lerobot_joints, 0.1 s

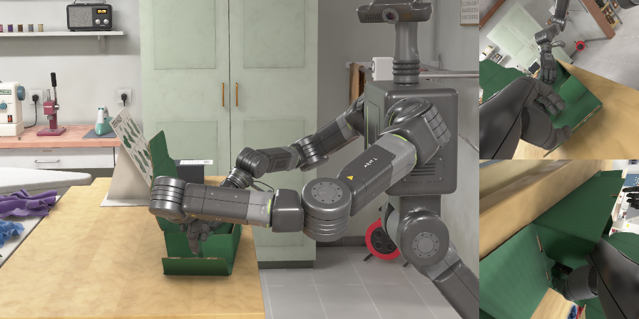R joints 43 47 -58 114 40 -49 -48, 501 -142 26, 74 -16 -65, 3 98 -21, 0, tips 13 42 123, 21 58 125, 4 55 124, -13 52 121, -27 53 109. L joints 61 40 -48 60 119 -96 -92, 498 225 94, -3 -39 -92, 28 88 -38, 26, tips 15 -26 124, 21 -68 125, 4 -68 125, -12 -68 122, -28 -70 109. Torso joints 316. Base. Camera 436 1831 581, -2 -98 -19, -100 2 -1
{"right_j1.pos": 42.9, "right_j2.pos": 47.3, "right_j3.pos": -58.3, "right_j4.pos": 113.7, "right_j5.pos": 40.0, "right_j6.pos": -48.7, "right_j7.pos": -47.8, "right_grip.pos": 0, "right_thumb_x.pos": 12.6, "right_thumb_y.pos": 42.0, "right_thumb_z.pos": 123.1, "right_index_x.pos": 21.2, "right_index_y.pos": 58.4, "right_index_z.pos": 125.2, "right_middle_x.pos": 3.9, "right_middle_y.pos": 54.8, "right_middle_z.pos": 123.9, "right_ring_x.pos": -12.6, "right_ring_y.pos": 51.6, "right_ring_z.pos": 121.2, "right_little_x.pos": -26.9, "right_little_y.pos": 53.4, "right_little_z.pos": 108.9, "left_j1.pos": 60.9, "left_j2.pos": 40.0, "left_j3.pos": -47.7, "left_j4.pos": 60.0, "left_j5.pos": 119.5, "left_j6.pos": -95.6, "left_j7.pos": -92.0, "left_grip.pos": 28, "left_thumb_x.pos": 14.9, "left_thumb_y.pos": -26.2, "left_thumb_z.pos": 124.5, "left_index_x.pos": 21.1, "left_index_y.pos": -67.7, "left_index_z.pos": 125.2, "left_middle_x.pos": 4.2, "left_middle_y.pos": -67.6, "left_middle_z.pos": 125.2, "left_ring_x.pos": -12.5, "left_ring_y.pos": -67.9, "left_ring_z.pos": 121.7, "left_little_x.pos": -27.5, "left_little_y.pos": -70.0, "left_little_z.pos": 109.1, "t1.pos": 315.9, "forward.pos": 0.0, "left.pos": 0.0, "turn_left.pos": 0.0}

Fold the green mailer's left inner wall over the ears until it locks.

{"right_j1.pos": 41.6, "right_j2.pos": 47.0, "right_j3.pos": -58.7, "right_j4.pos": 112.9, "right_j5.pos": 37.6, "right_j6.pos": -47.9, "right_j7.pos": -47.6, "right_grip.pos": 0, "right_thumb_x.pos": 15.8, "right_thumb_y.pos": 48.8, "right_thumb_z.pos": 121.1, "right_index_x.pos": 20.9, "right_index_y.pos": 51.9, "right_index_z.pos": 122.9, "right_middle_x.pos": 4.0, "right_middle_y.pos": 53.5, "right_middle_z.pos": 123.8, "right_ring_x.pos": -12.4, "right_ring_y.pos": 50.9, "right_ring_z.pos": 120.8, "right_little_x.pos": -27.6, "right_little_y.pos": 52.6, "right_little_z.pos": 108.6, "left_j1.pos": 61.9, "left_j2.pos": 39.2, "left_j3.pos": -47.7, "left_j4.pos": 54.3, "left_j5.pos": 118.6, "left_j6.pos": -98.8, "left_j7.pos": -96.2, "left_grip.pos": 28, "left_thumb_x.pos": 15.0, "left_thumb_y.pos": -26.0, "left_thumb_z.pos": 124.5, "left_index_x.pos": 21.1, "left_index_y.pos": -67.8, "left_index_z.pos": 125.2, "left_middle_x.pos": 4.3, "left_middle_y.pos": -67.7, "left_middle_z.pos": 125.1, "left_ring_x.pos": -12.4, "left_ring_y.pos": -68.0, "left_ring_z.pos": 121.7, "left_little_x.pos": -27.4, "left_little_y.pos": -69.4, "left_little_z.pos": 109.1, "t1.pos": 315.4, "forward.pos": 0.1, "left.pos": 0.0, "turn_left.pos": 0.0}
